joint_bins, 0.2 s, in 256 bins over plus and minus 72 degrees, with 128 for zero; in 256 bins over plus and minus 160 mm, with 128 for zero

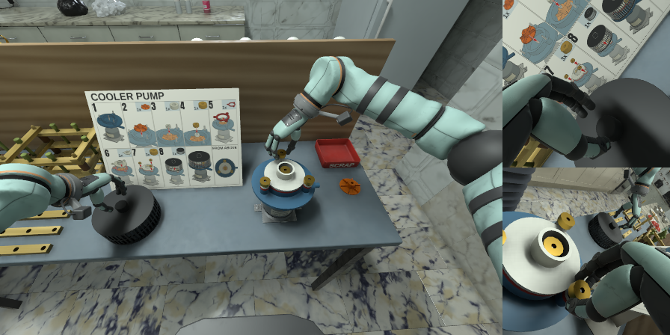R joints 80 48 -58 80 -93 94 89, 520 -100 178, -1 -1 -100, -30 95 0, 21, tips 13 22 104, 20 56 105, 5 57 106. L joints 13 72 -8 126 76 -78 56, 440 330 103, 0 0 -100, -99 17 0, 36, tips 13 -15 104, 20 -63 105, 5 -63 105. Torso joints 230. Base. Head -2 41. Camera 150 -3 551, 65 -3 -76, -4 -100 1

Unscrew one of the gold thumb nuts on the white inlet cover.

125 130 131 134 126 121 144 15 128 130 127 128 128 127 128 128 128 128 128 128 128 128 128 128 114 128 128 128 128 128 128 128 128 128 128 128 128 128 128 128
